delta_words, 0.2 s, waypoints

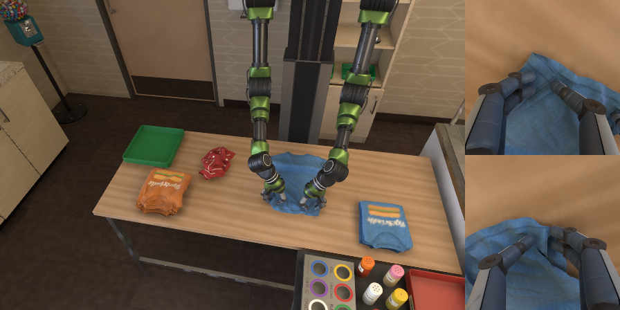R 115 1168 805, -2 100 1, -88 -2 47, 21, tips 0 -20 146, 12 19 147, -12 19 147. L 279 1166 765, 2 100 0, -99 2 -17, 21, tips 0 19 146, 12 -19 147, -12 -18 147. Base. Camera 1190, -4 73 68, 100 6 0

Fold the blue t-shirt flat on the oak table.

R down 3 ccw 1 close 1t500501500i500500500m500500500 L right 1 down 3 cw 1 close 1t500501499i500500499m500500500 B500500500
